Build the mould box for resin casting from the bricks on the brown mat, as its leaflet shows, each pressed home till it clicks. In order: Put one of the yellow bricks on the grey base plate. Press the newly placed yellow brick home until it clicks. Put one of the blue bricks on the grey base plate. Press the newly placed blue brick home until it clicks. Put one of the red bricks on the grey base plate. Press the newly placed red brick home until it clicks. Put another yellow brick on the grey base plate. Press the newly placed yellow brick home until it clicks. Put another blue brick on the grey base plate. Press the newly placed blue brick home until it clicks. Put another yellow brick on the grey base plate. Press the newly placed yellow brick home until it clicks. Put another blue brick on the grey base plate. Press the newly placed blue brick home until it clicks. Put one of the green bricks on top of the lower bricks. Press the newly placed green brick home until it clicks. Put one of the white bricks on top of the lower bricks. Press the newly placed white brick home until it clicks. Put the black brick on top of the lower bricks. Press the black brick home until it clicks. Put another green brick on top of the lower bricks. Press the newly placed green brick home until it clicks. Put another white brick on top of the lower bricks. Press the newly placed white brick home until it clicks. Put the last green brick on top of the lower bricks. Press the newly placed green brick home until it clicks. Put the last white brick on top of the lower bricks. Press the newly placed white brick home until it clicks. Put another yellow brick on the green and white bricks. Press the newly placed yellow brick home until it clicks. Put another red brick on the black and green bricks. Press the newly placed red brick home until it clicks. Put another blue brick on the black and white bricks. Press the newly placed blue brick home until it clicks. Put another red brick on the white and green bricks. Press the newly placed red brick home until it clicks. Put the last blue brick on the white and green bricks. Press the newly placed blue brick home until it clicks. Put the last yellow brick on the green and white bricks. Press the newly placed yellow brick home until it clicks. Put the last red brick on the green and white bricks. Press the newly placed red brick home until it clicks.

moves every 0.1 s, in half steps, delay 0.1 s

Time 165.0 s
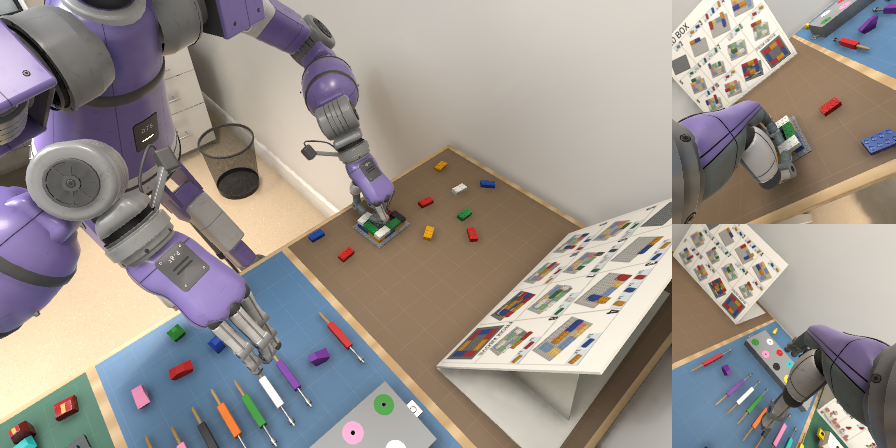C548 R464608308500600500586500449096t515488623i521606624m504606625r487607622e383587282 L511661397501600501432500573005t520467606i518441608m507455563r489457556e479607489

hold
Lt499495498i501507497
L500504500t500498499i500502499
L500508500t501501500i500499500
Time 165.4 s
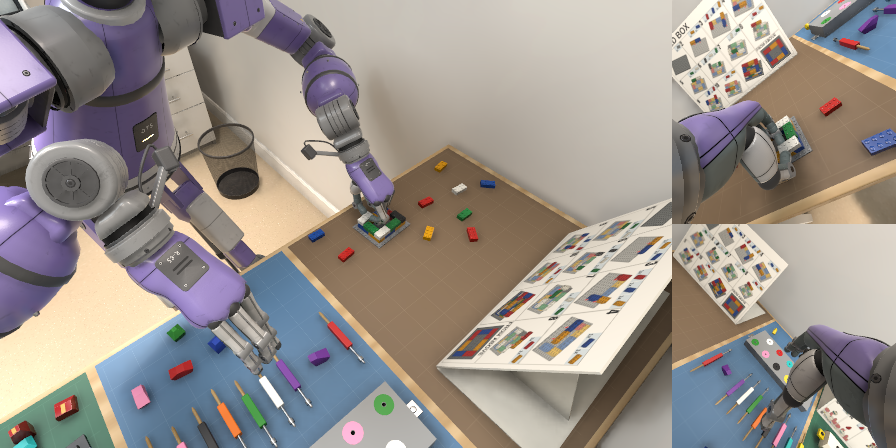C548 R464608308500600500586500449096t515488623i521606624m504606625r487607622e383587282 L511661397501600501432500573005t519467606i518441609m507455563r489457556e479607488

L500506500t501502500
L500498500t501503501i500498500
L500486500t500503501i500498500
L500474500t500503500i500497500
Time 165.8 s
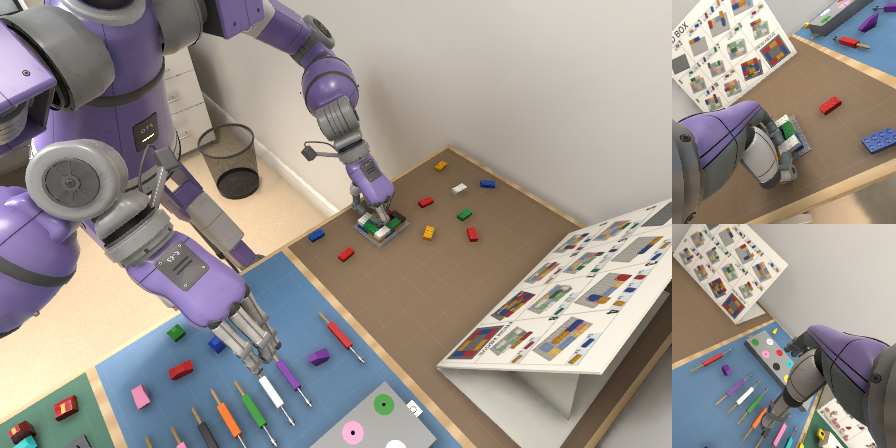C548 R464608308500600500586500449096t515488623i521606624m504606625r487607622e383587282 L511660397501600501432500573009t520470607i518439609m507455563r489457556e479607489

L500478500t499501499i499497499m500501504r500501503
Lt499499499m500501506r501502506
Lt499499500r501503507
Lt499499500m500500506r500501506
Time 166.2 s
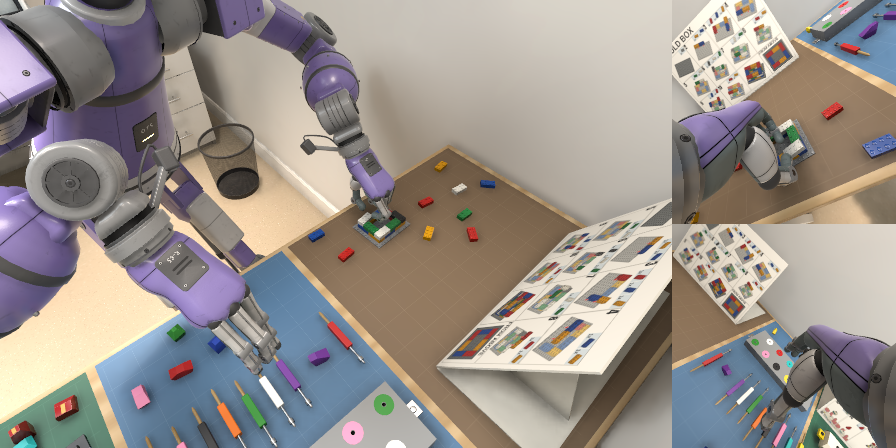C548 R464608308500600500586500449096t515488623i521606624m504606625r487607622e383587282 L511658397501600501432500573010t519471606i518436608m507456567r490459560e480606489

Lm500500505r500500504
Lm500501505r500500503
Lt499500500
L500500502500490502500
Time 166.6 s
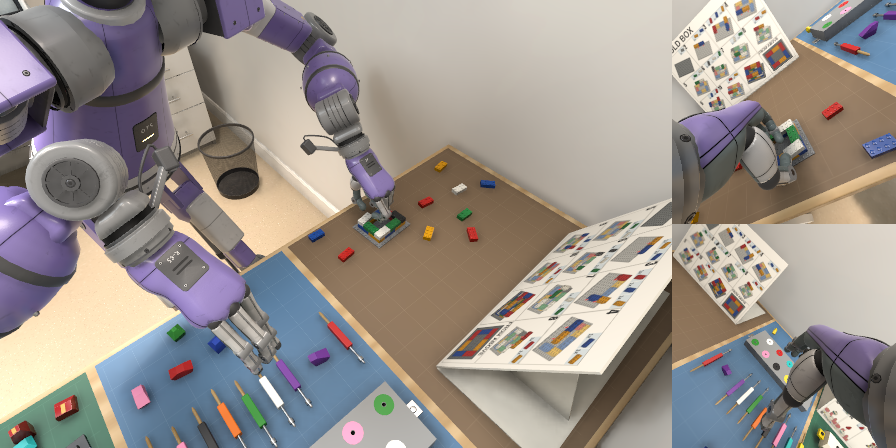C548 R464608308500600500586500449096t515488623i521606624m504606625r487607622e383587282 L511658397501600501432500573009t518470606i518435608m507457574r490460566e480606489

L500502502499480502500
L499514502499484502500
L498524500
L500520500
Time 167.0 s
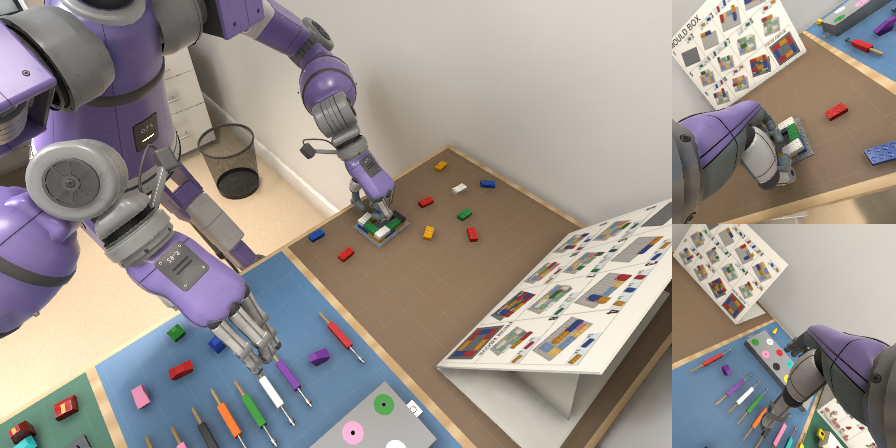C548 R464608308500600500586500449096t515488623i521606624m504606625r487607622e383587282 L511660397500600500426500567009t517470606i518435608m507457574r490460566e477609488

hold
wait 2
L500500500t500495500i501505500
hold
Li501505500
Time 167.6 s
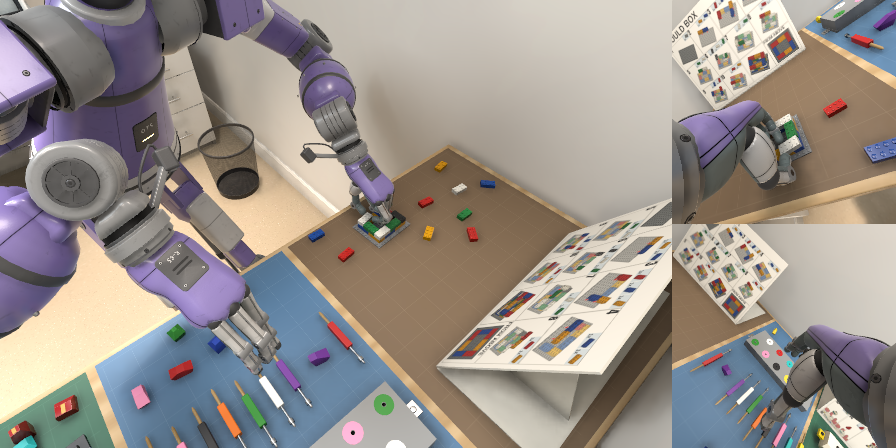C548 R464608308500600500586500449096t515488623i521606624m504606625r487607622e383587282 L511661397500600500426500567006t517468606i518438608m507457574r490460566e477609488

Lt500502500i500501500
Lt500499498i500503498m500500499r500500499
Lt501496497i501505497m500500497r500500497
Lt501493496i501506496
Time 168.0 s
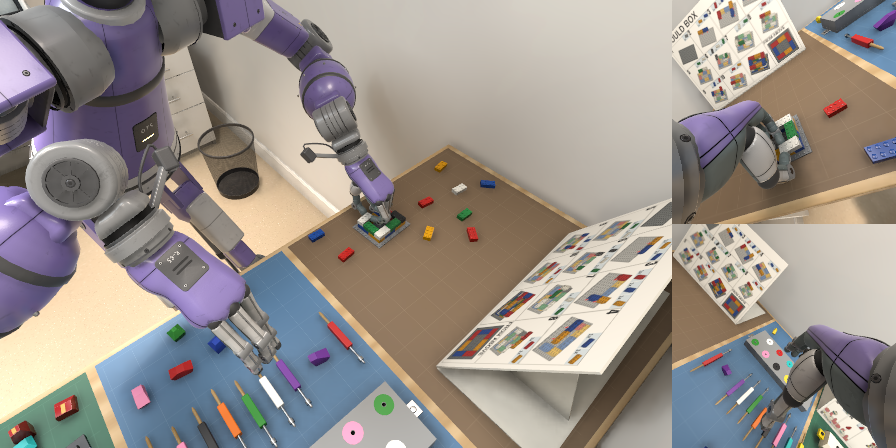C548 R464608308500600500586500449096t515488623i521606624m504606625r487607622e383587282 L511661397500600500426500567005t517468606i518440608m507457574r490460566e477609488

Lt501494497i501506497m500500497r500500497
Lt500493498i501508497m500500497r500500497
Lm500500497
Lt500493497m500500497r500500497
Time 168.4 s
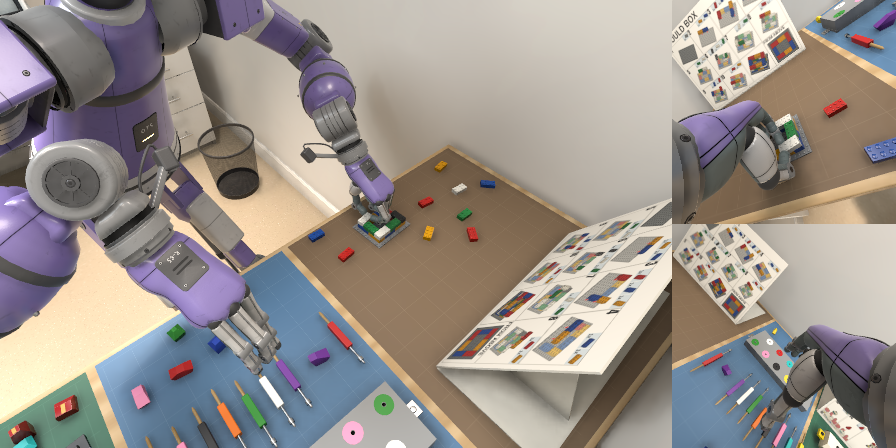C548 R464608308500600500586500449096t515488623i521606624m504606625r487607622e383587282 L511661397500600500426500567003t518467606i518440608m507457569r490460561e477609488

Lm500500497r500499497
L500498500
L500496500m500500497r500499498
L500494500
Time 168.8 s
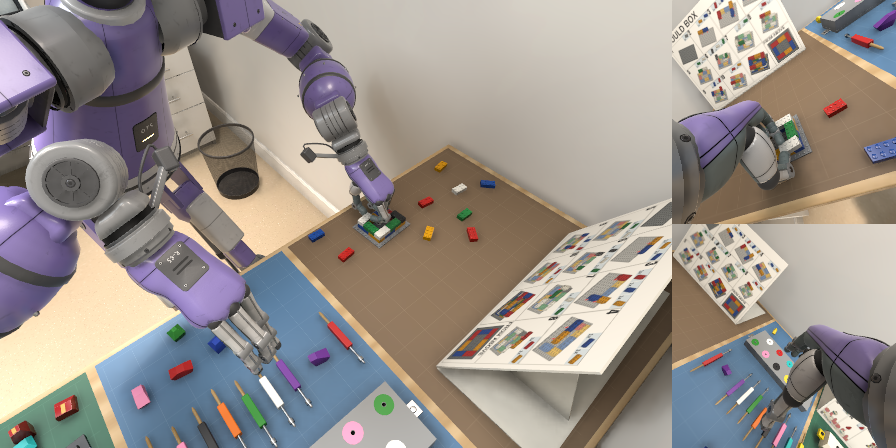C548 R464608308500600500586500449096t515488623i521606624m504606625r487607622e383587282 L511661397500600500426500567003t518467606i518440608m507457566r490459558e477609488

Lm500499498r500499498
hold
hold
L503502497500510500500
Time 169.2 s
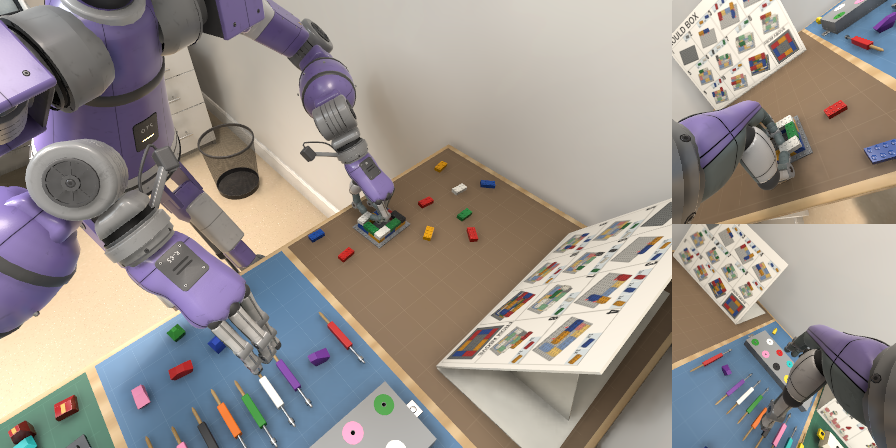C548 R464608308500600500586500449096t515488623i521606624m504606625r487607622e383587282 L511660397500600500426500567004t518467606i518440608m507456564r490458556e477609488

L507504494500520500500
L507506494500516498500
L503508497
L500508498500502500500
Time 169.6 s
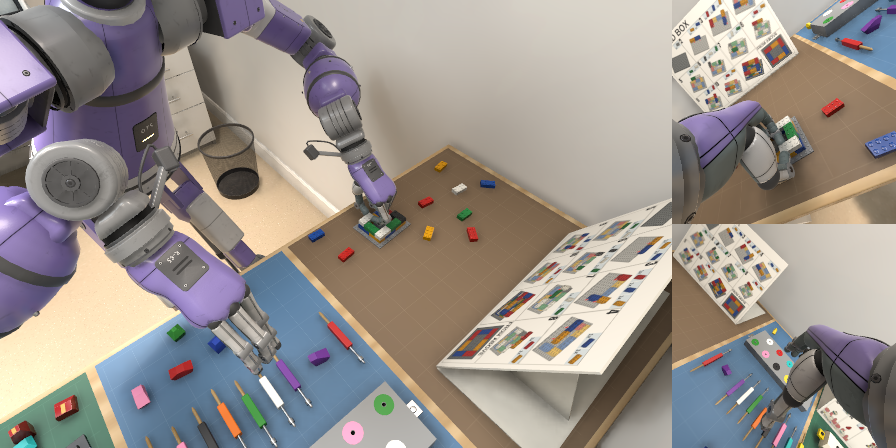C548 R464608308500600500586500449096t515488623i521606624m504606625r487607622e383587282 L512661396501600500432500574004t518467606i518440608m507456564r490458556e479607488

L498508500
L498502500
L499494502
L500494502
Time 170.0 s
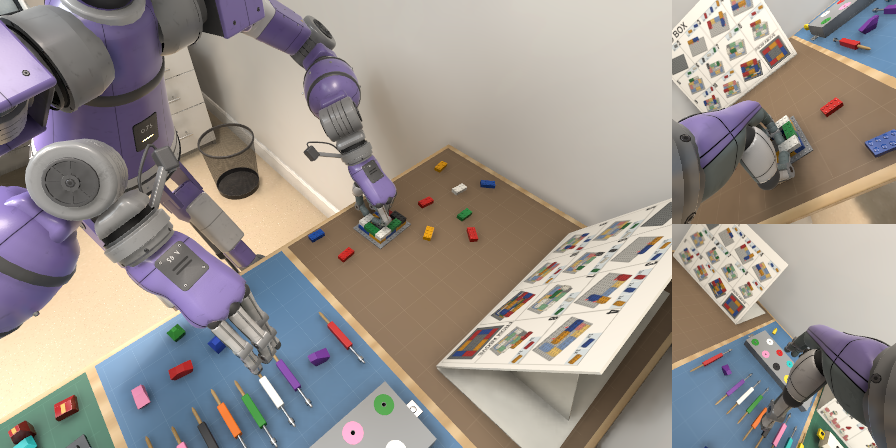C548 R464608308500600500586500449096t515488623i521606624m504606625r487607622e383587282 L512661396500600500433500574004t518467606i518440608m507456564r490458556e479607488

hold
hold
L501502496505498495500
L501504496510498489500
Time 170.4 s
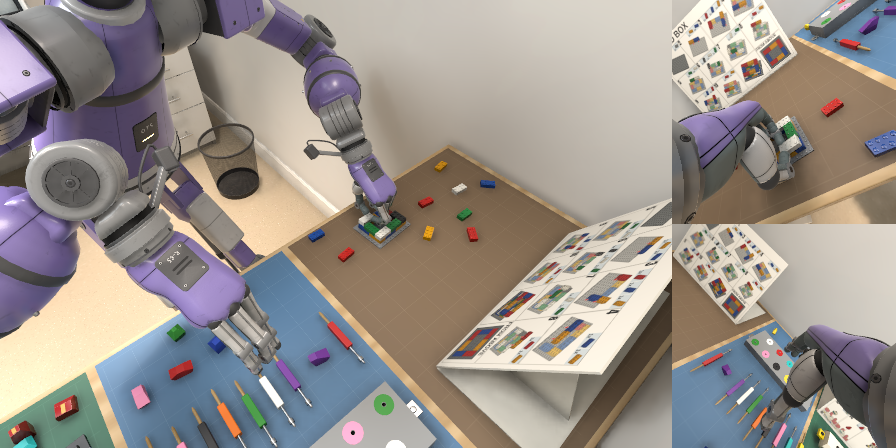C548 R464608308500600500586500449096t515488623i521606624m504606625r487607622e383587282 L512661397501600501433500574004t518467606i518440608m507456564r490458556e479608487

L501506496508498492500
L500506498
hold
hold
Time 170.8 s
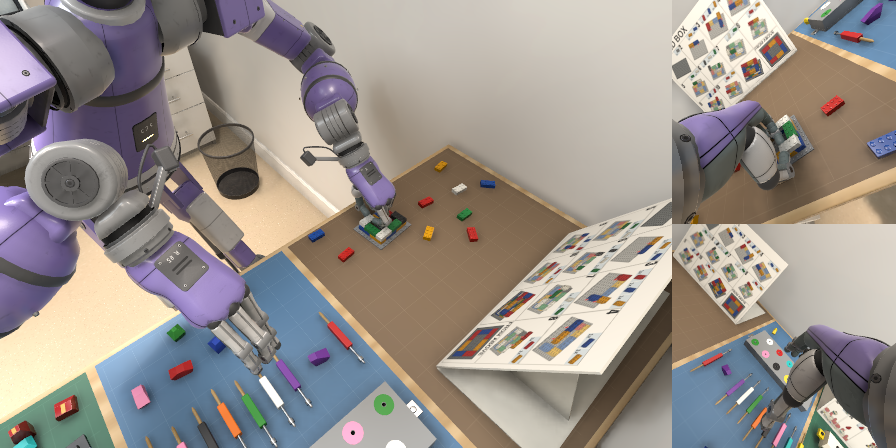C548 R464608308500600500586500449096t515488623i521606624m504606625r487607622e383587282 L512661396505600505432500573004t517467606i518440608m507456564r490458556e479610486

L498500500503498497500
L498496499507496494500
L497500497505498495500
L500504498
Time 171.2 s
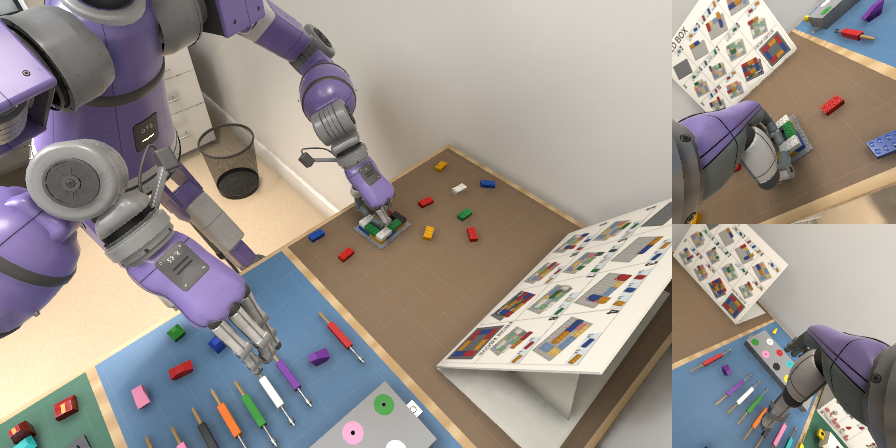C548 R464608308500600500586500449096t515488623i521606624m504606625r487607622e383587282 L512661396507599507431500572004t518467606i518440608m507456564r490458556e478611485

L500508500
hold
L500500502
L500494502
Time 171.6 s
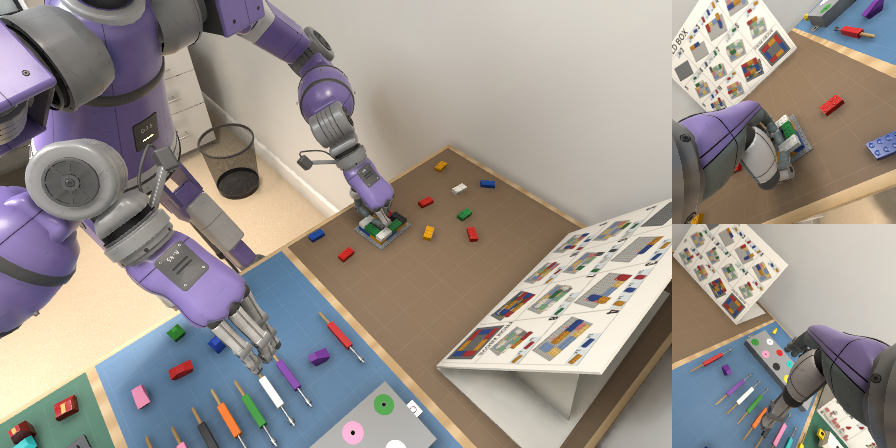C548 R464608308500600500586500449096t515488623i521606624m504606625r487607622e383587282 L512661395508599508431500572004t518467606i518440608m507456564r490458556e478612484

L500492500
hold
Li502508495m500499499r500499500
L500500500
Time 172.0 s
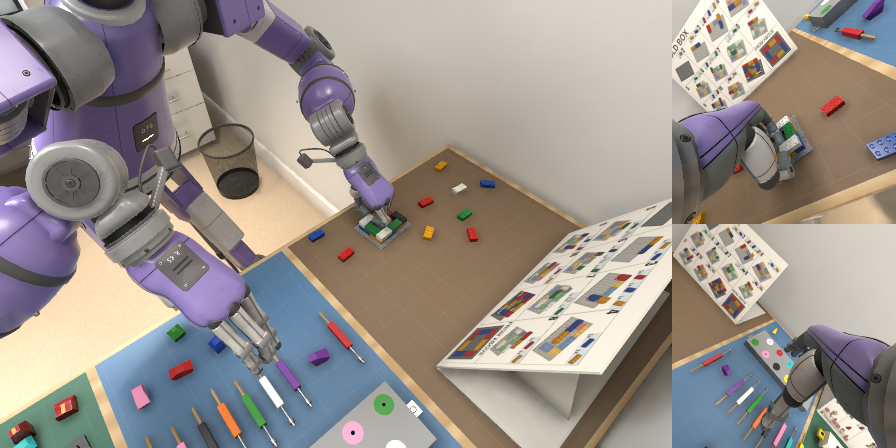C548 R464608308500600500586500449096t515488623i521606624m504606625r487607622e383587282 L512660396508599508431500572004t518467606i518440608m507456564r490458556e478611484

hold
L502502500499498502500
L502502500495498505500
L502504500
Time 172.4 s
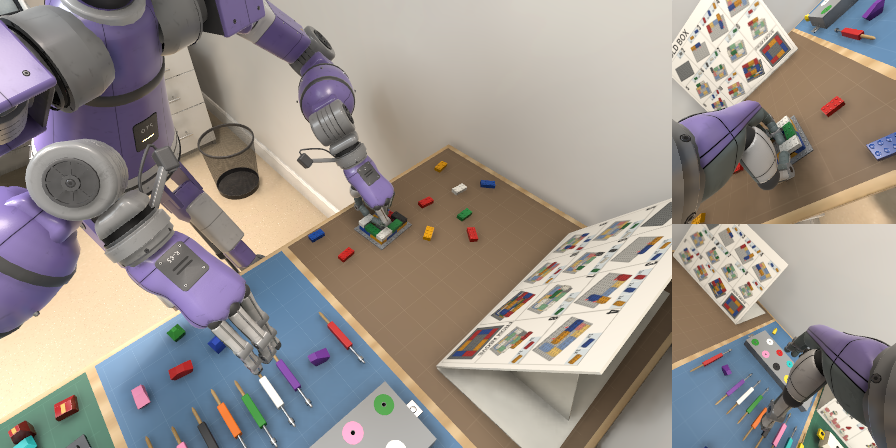C548 R464608308500600500586500449096t515488623i521606624m504606625r487607622e383587282 L512660396508599508430500572004t518467606i519440608m507455563r490457556e478611484

L502508501
L500508500
L500506500
L500498500
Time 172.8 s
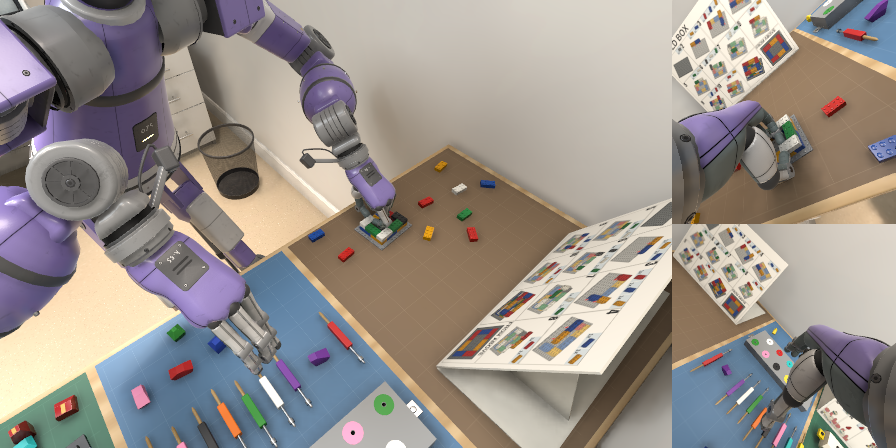C548 R464608308500600500586500449096t515488623i521606624m504606625r487607622e383587282 L512661395506600506430500572004t518467606i519440608m507455563r490457556e478611485

L500492500
L500492500
hold
hold
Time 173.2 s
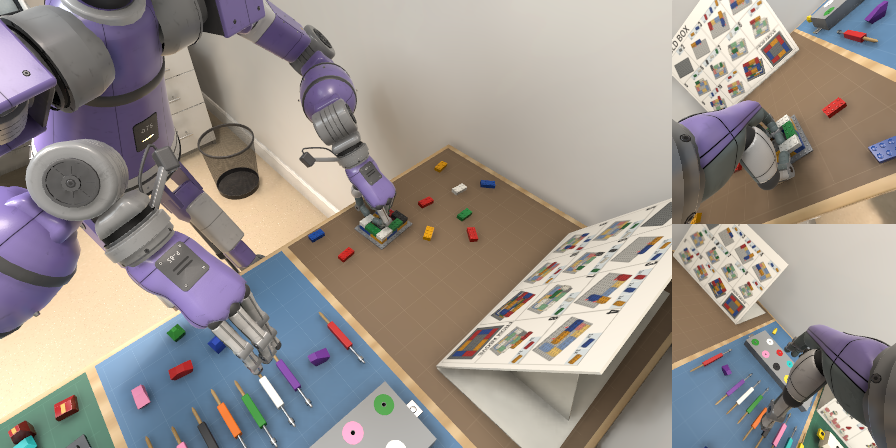C548 R464608308500600500586500449096t515488623i521606624m504606625r487607622e383587282 L512660395506600506430500572004t518467606i519440608m507455563r490457556e478611485

hold
L500504500t500497499i500504498
L500506500t500500499i500501500
Lt500501500i500499500
L500498500t500502501i500498500
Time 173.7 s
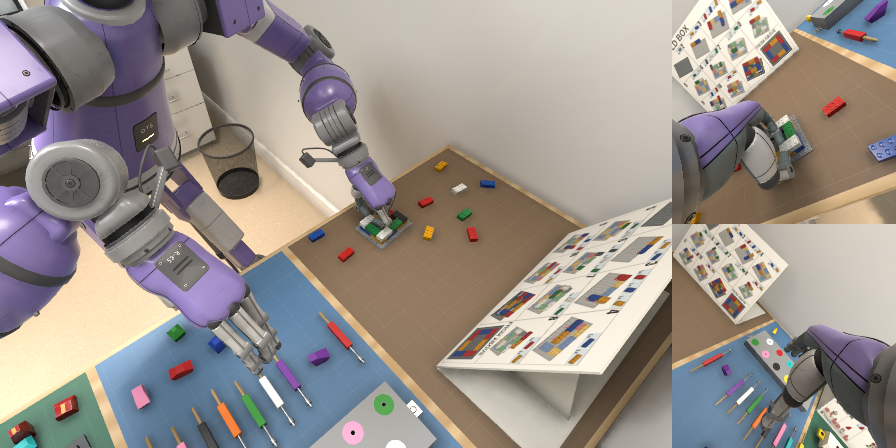C548 R464608308500600500586500449096t515488623i521606624m504606625r487607622e383587282 L512661396506600506430500572005t518467606i518440608m507455563r490457556e478611485

L500484500t500503500i500497499
L500474500
L500478500i500498500m500501503r500501502
L500492500m500501506r500502506
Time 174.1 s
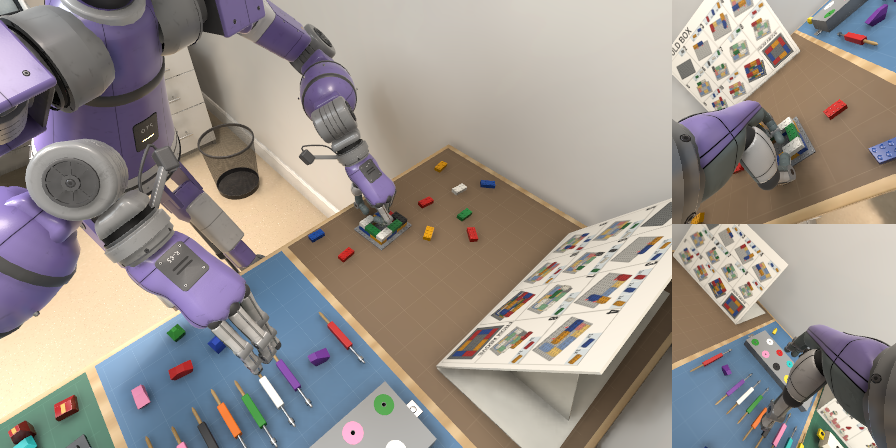C548 R464608308500600500586500449096t515488623i521606624m504606625r487607622e383587282 L512658395506600506430500572009t518470606i519437607m507455563r490457556e479610485

Li499499500r500503507
Lm500500506r500502506
L500500498500508500500t500498500i500503500m499501507r500501505
L497500497500544502500t500499500i500501500m499501505r500500503
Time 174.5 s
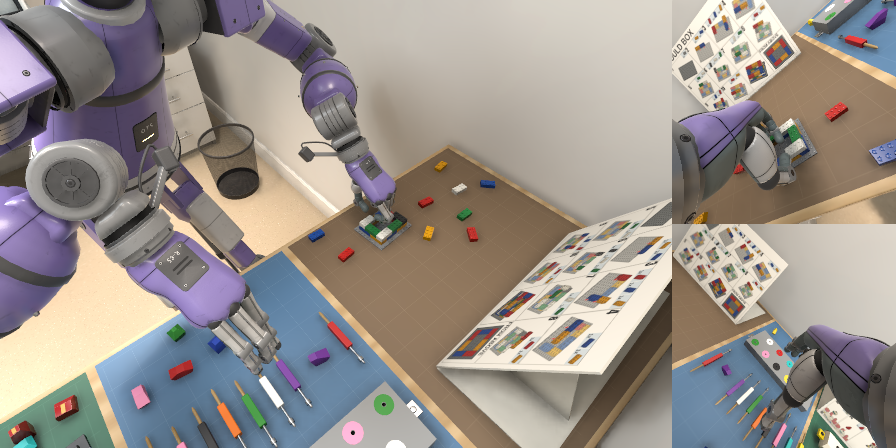C548 R464608308500600500586500449096t515488623i521606624m504606625r487607622e383587282 L512657395506600506430500572009t518470606i518436607m507456570r490460564e480610485

L495502495501584506500t500497499i500503499m500500501r500499500
L495500497499600506500t500497500i500502500m500500501r500500501
L497498497499600506500t500499500i500502500m500499500r499500500
L499498494499596506500t500499501m500500501r500500501
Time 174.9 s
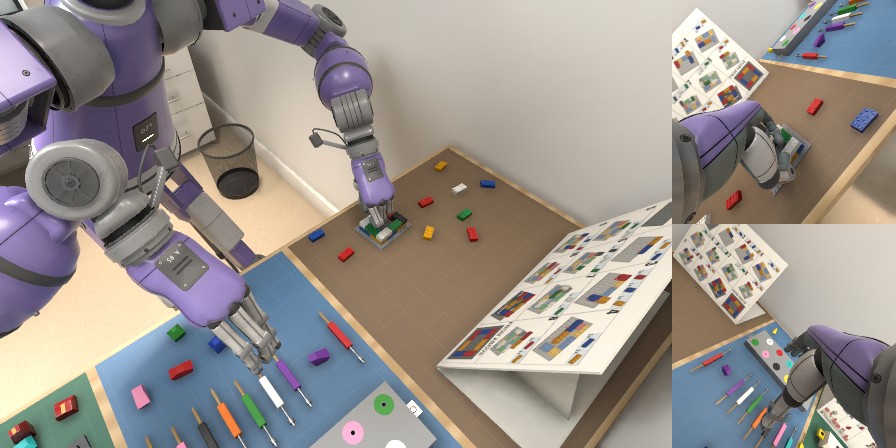C548 R464608308500600500586500449096t515488623i521606624m504606625r487607622e383587282 L511658395505600504479498598005t518467606i518439607m506457573r490460566e489597488

L498498492500598508500i500501500
L496498493498600509500
L494498493498606509500i500501500
L494498493498590507500t500497498i501504498m500500498r500500498
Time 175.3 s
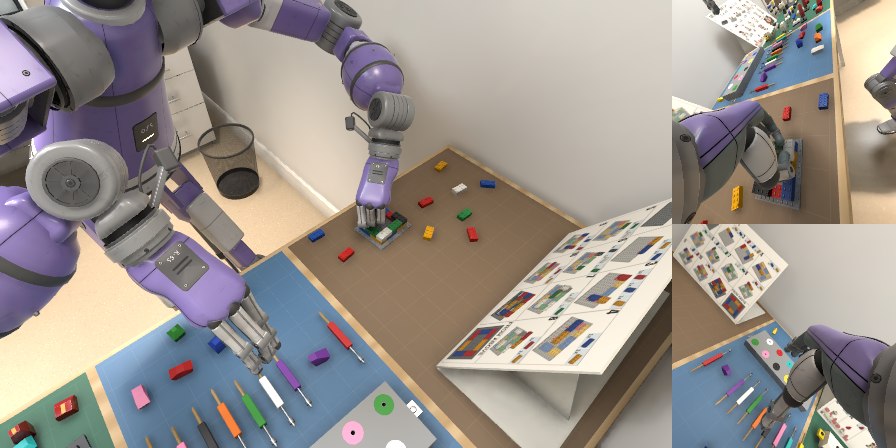C548 R464608308500600500586500449096t515488623i521606624m504606625r487607622e383587282 L511658393503600501538498592004t518467606i518439608m506457574r490460566e495597481

L497498495499550504500t500500499i500501500m500499500r500501500
Lt500500501i500500501m500500501r500500501
L500500500502502500500t500501501r500500501
Lm500500501
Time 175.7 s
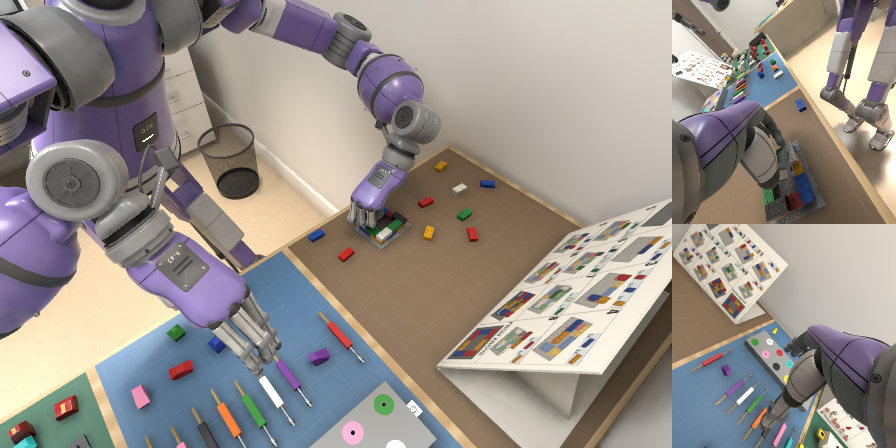C548 R464608308500600500586500449096t515488623i521606624m504606625r487607622e383587282 L510657392500600500572501569003t518466606i518440608m506457574r490460566e499600472

hold
L500504500
L500510502
L500518502
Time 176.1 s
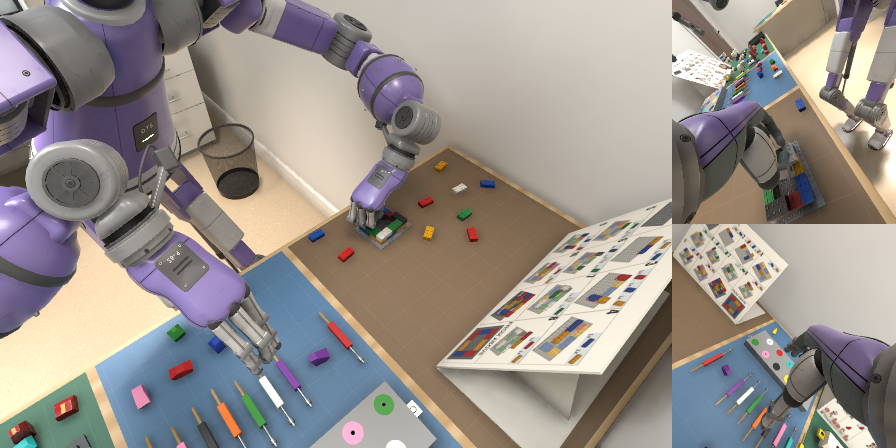C548 R464608308500600500586500449096t515488623i521606624m504606625r487607622e383587282 L510658392500600500572500569003t518466606i518440608m506457574r490460566e499600472

L498528500
L498532500
L497534505i499498501
L499532504i499497503
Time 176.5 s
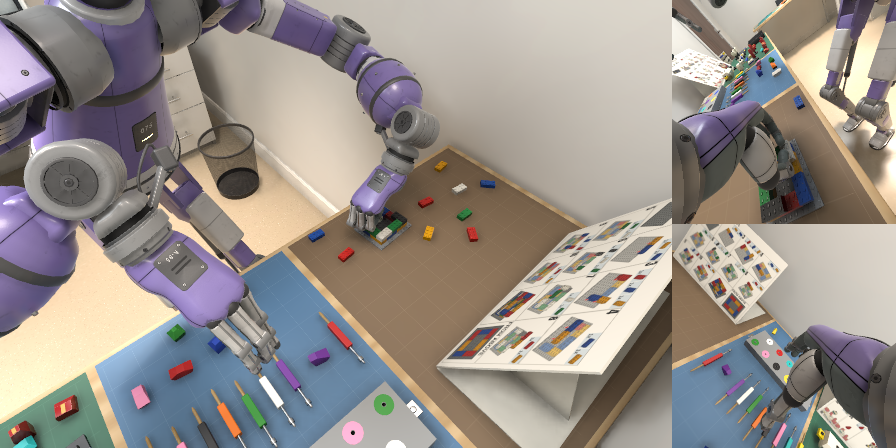C548 R464608308500600500586500449096t515488623i521606624m504606625r487607622e383587282 L510660392500600499572500569001t518465604i519442605m506457574r490460566e499601471

Lt500502503
L499530504t500501502i499498503m500500499
Lt500498501i499500502m500500497r500500497
Lt501496501i500502502
Lm500500497r500500497
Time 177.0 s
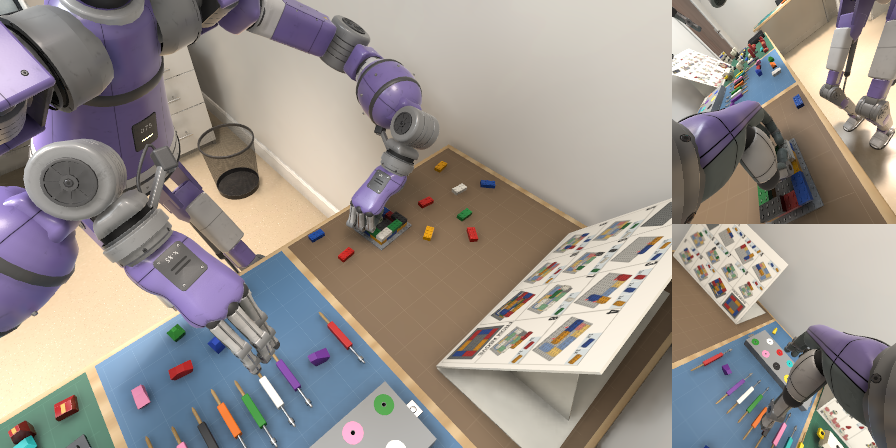C548 R464608308500600500586500449096t515488623i521606624m504606625r487607622e383587282 L510660392500600499572500569000t517464602i519441603m506456573r490460566e499601471

L499524506m500500497r500500497
L499516504m500500497r500500497
L499510502
L499504502m500500497r500500497
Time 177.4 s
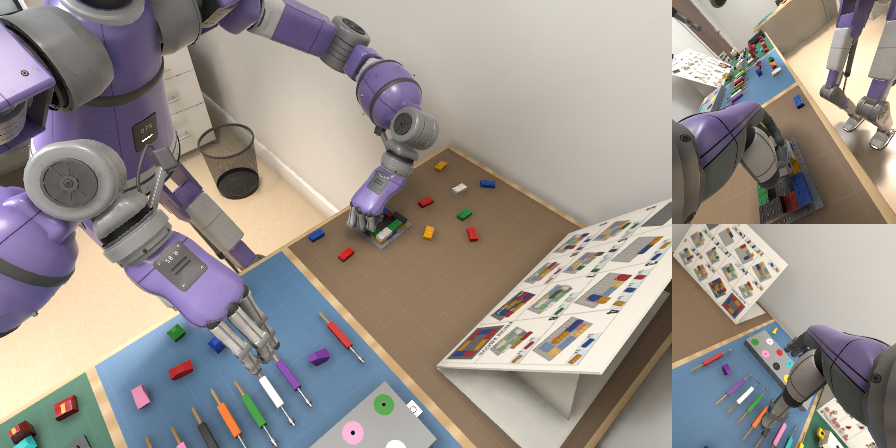C548 R464608308500600500586500449096t515488623i521606624m504606625r487607622e383587282 L509660392500600500572500569000t518461603i519443603m507456569r490460561e499601471

L499500502t500501501m500500497
Lt500502501i500500502m500500497r500499497
Lt499506503i499496503m500500506r500500506
Li499495503m500501507r500500507
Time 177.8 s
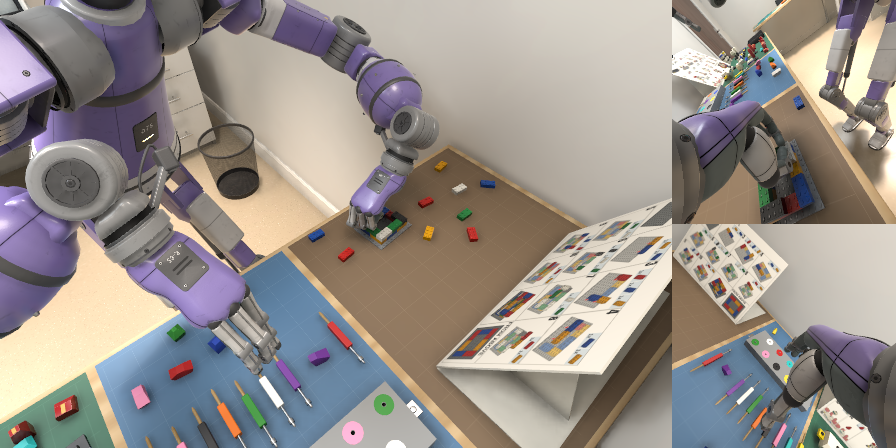C548 R464608308500600500586500449096t515488623i521606624m504606625r487607622e383587282 L509660392500600500572500569000t518462604i519443605m507456566r490459558e499601471

Li499495504m500500506r500500507
L500498500t500508502i498491503r500500503e505492503
L500486500t499513501i497485502m500499502
L509474502500492500500t499512501i497485502
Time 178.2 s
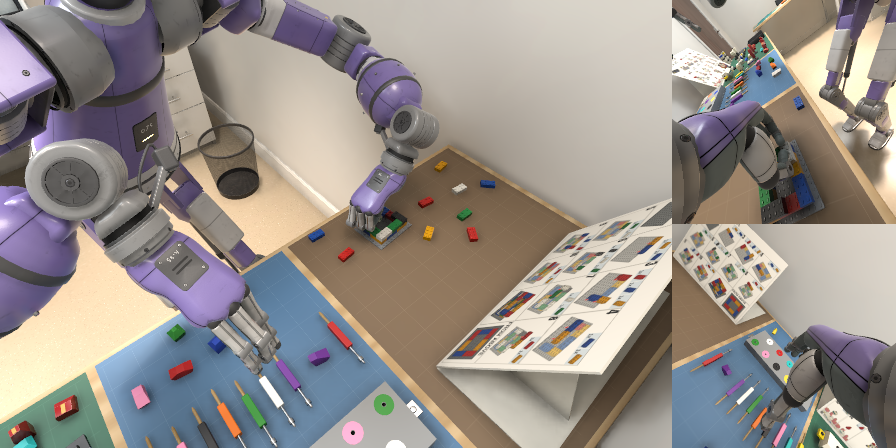C548 R464608308500600500586500449096t515488623i521606624m504606625r487607622e383587282 L509660392500600500572500569003t517466606i518440607m507457573r490460566e499600472

L528468505500476500500t499505500i499494500
L553474508500458500500i500502499
L575488511500442500500
L588498514500432500500i501503499
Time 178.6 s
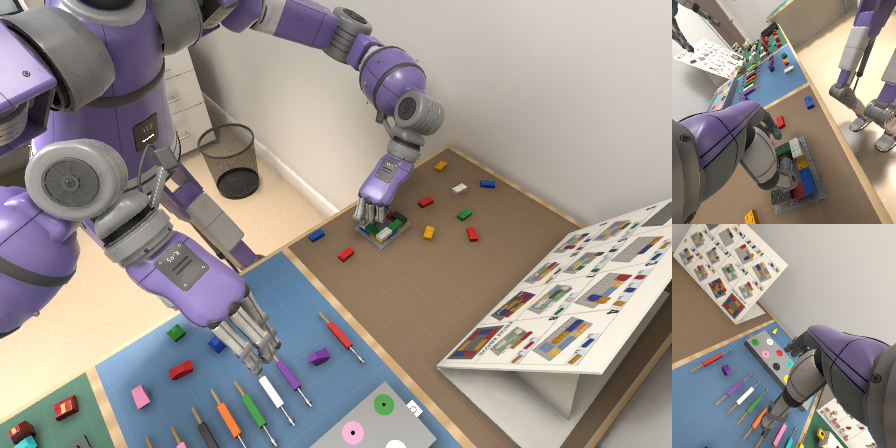C548 R464608308500600500586500449096t515488623i521606624m504606625r487607622e383587282 L517654393500600500556500583019t516476607i517429608m507456574r490460566e499596476

L596500516500424500500
L596500514500424498500t501499500i500501500
L596500516500424498500
L596502516500424498500
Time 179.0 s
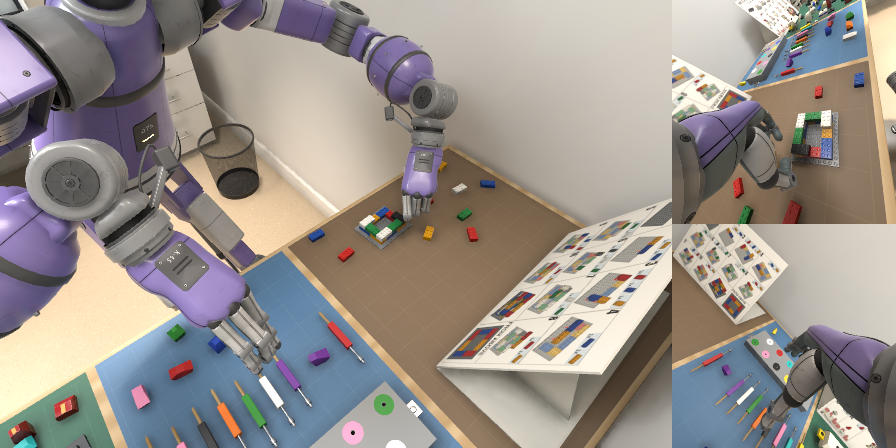C548 R464608308500600500586500449096t515488623i521606624m504606625r487607622e383587282 L536654396500600501507500600017t517476607i517431608m507456574r490460566e498595479

L594502514500426498500
L590508513500430498500
L579520510500438498500e508508482
L562532508500450498500
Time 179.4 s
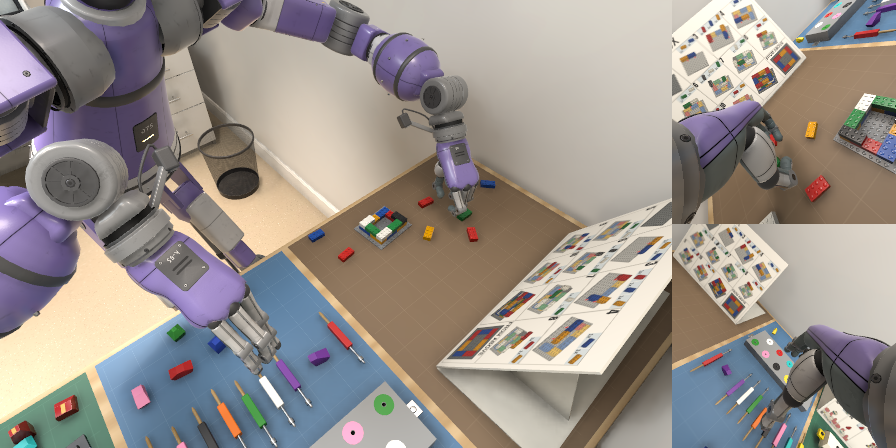C548 R464608308500600500586500449096t515488623i521606624m504606625r487607622e383587282 L555655400499600500457500590017t517475607i517431608m507456574r490460566e499595477

L543540506500466500500
L526536504502480500500
L510520500
L502506500
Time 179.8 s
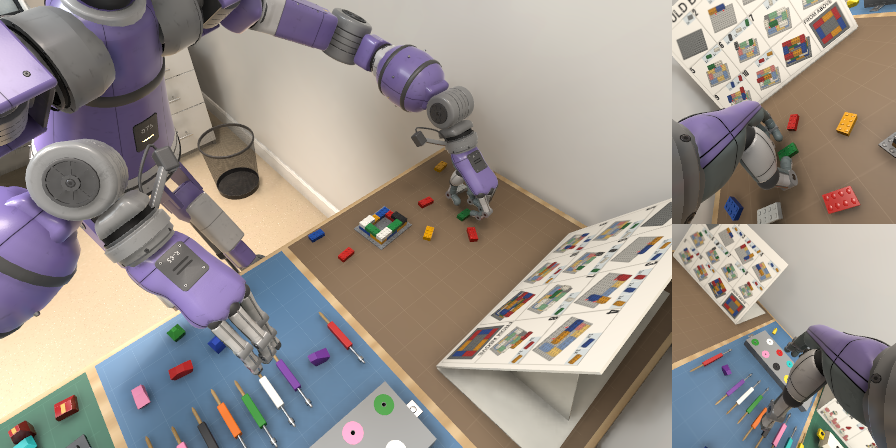C548 R464608308500600500586500449096t515488623i521606624m504606625r487607622e383587282 L563662401499600500438499579016t517475607i517431608m507456574r490460566e500599473

L498502500500500498500
hold
hold
L500510500500498500500t500496500i500505500
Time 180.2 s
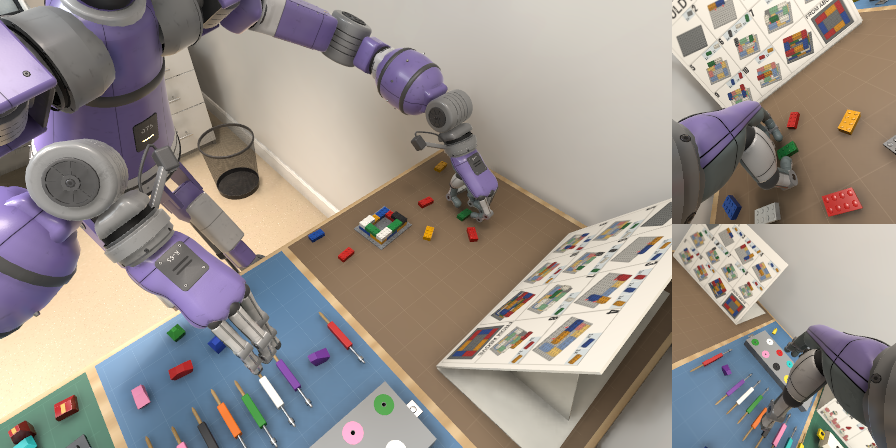C548 R464608308500600500586500449096t515488623i521606624m504606625r487607622e383587282 L563662401500600500438500579016t517475607i517431608m507456574r490460566e499599474

L500520500
L498518500i501505500
Lt500498500i501505500
Lt500498500i501505500
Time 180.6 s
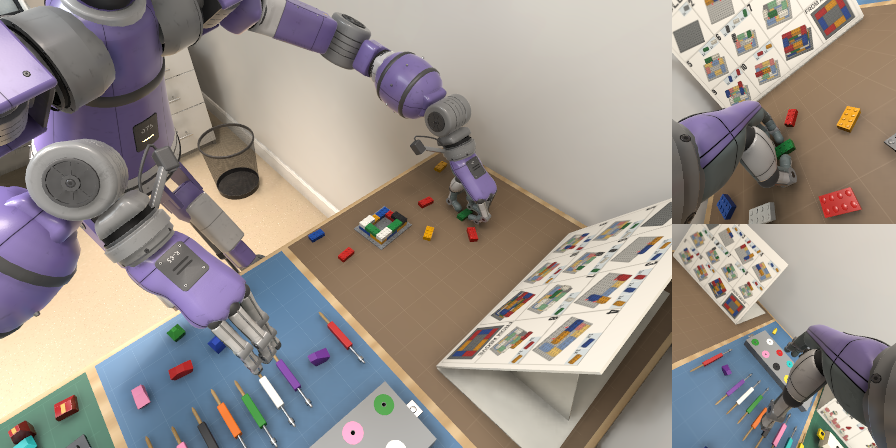C548 R464608308500600500586500449096t515488623i521606624m504606625r487607622e383587282 L563665401500600500438500578011t517472607i518436608m507456574r490460566e499600473

Lt500498500i500505500
Lt500497500i500505500
Lt500496500i500505500
Lt500499499i500502499
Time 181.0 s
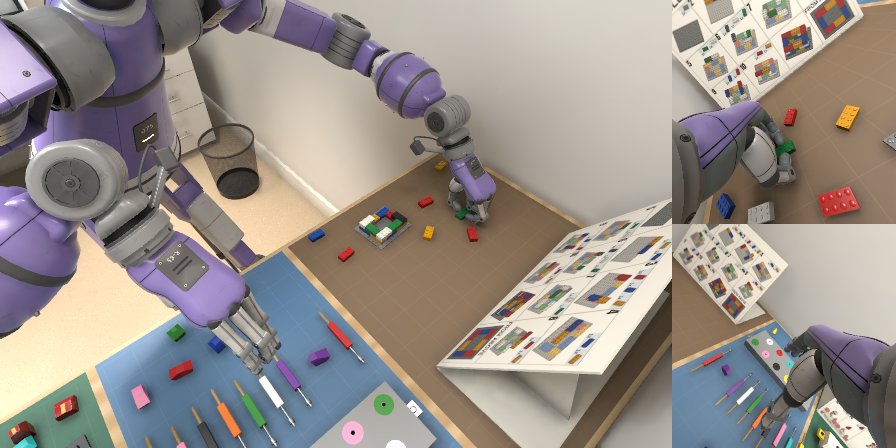C548 R464608308500600500586500449096t515488623i521606624m504606625r487607622e383587282 L563665401500600500438500578005t517469607i518441609m507456574r490460566e499600473

L500500500t501496497i501504497m500500497r500500498
L502488500t501493496i501507495r500500497
L498472499m500500497
L473452498500498500500t500492497i502509496m500500497r500500497
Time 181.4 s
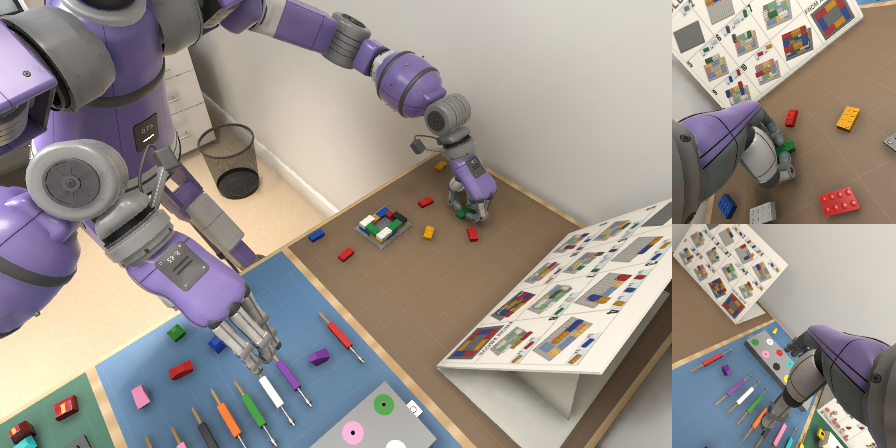C548 R464608308500600500586500449096t515488623i521606624m504606625r487607622e383587282 L563663401500600500438500578004t518468606i518441608m507456572r490460564e499600473

L442446498m500500497r500500497
L409464499500496500500i502509495m500500497
L385486499500494502500m500500497r500500497
L370500497500494502500
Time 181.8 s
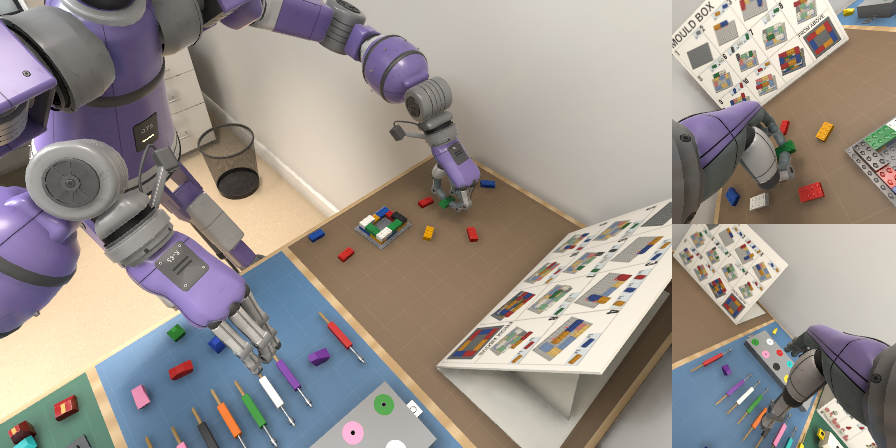C548 R464608308500600500586500449096t515488623i521606624m504606625r487607622e383587282 L549655401501600500436500577004t518468607i519441609m507456568r490460561e497595481

L376502497500496500500m500500497r500499497
L386506497498496500500
L407510498499496502500m500500497r500499498
L432514500500496502500
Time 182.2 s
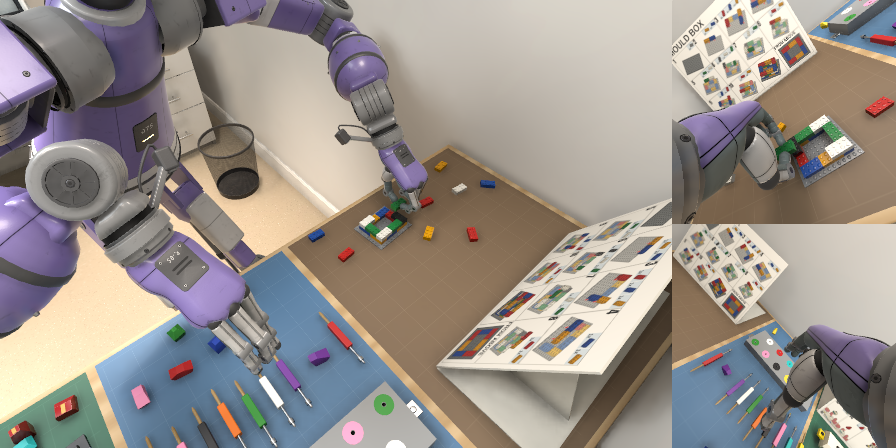C548 R464608308500600500586500449096t515488623i521606624m504606625r487607622e383587282 L522656400501600500433501574004t518468607i519441609m507456565r490459557e488594490

L456514498
L479510499m500499499r500499499
hold
hold
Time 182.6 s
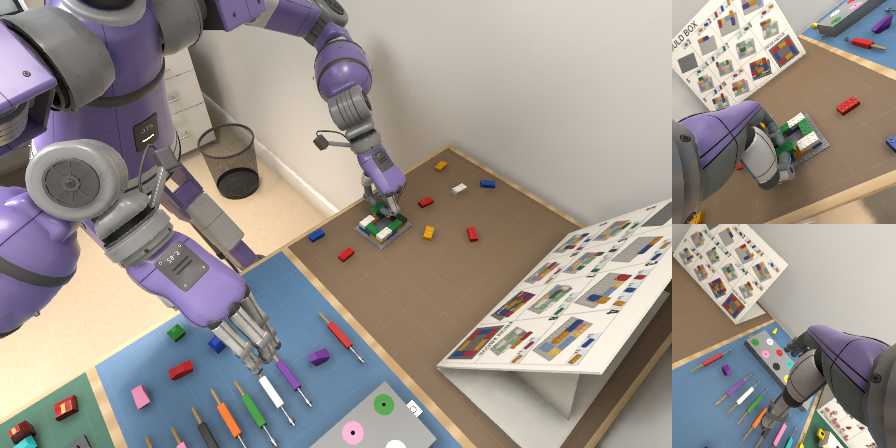C548 R464608308500600500586500449096t515488623i521606624m504606625r487607622e383587282 L517658400500600500432500573004t518468607i519441609m507455563r490458556e487596491

hold
L500508500499496502500
L500516498497492503500
L497516497
L497510497
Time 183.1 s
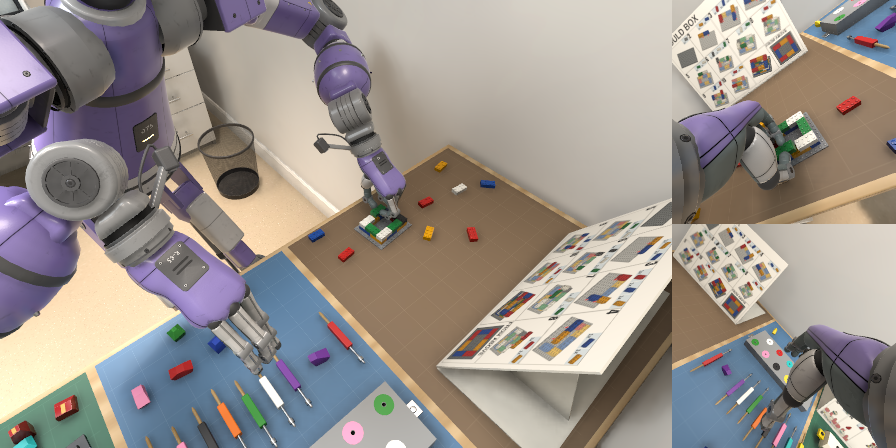C548 R464608308500600500586500449096t515488623i521606624m504606625r487607622e383587282 L516660399499600499429500571004t518468607i519441609m507455563r490458556e486598490

L498506499e503498497
L500508500
L500508500
hold
